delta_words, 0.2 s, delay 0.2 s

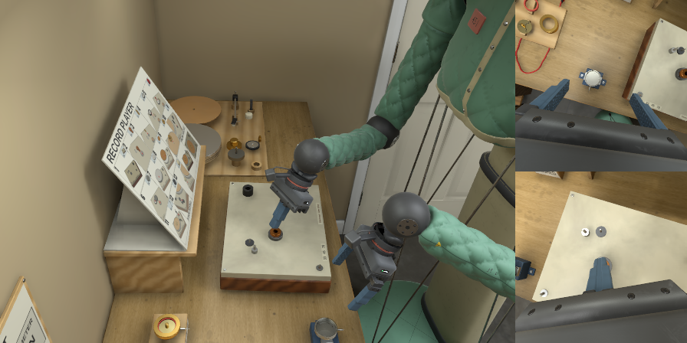R 78 848 858, -39 89 -24, -52 0 85, 0. L 220 782 619, -41 91 -6, -14 0 99, 110. Base. Camera 1790, 2 62 79, 100 -4 0

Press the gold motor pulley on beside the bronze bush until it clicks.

R left 5 up 12 away 82 cw 8 open 12 L right 1 B500500500
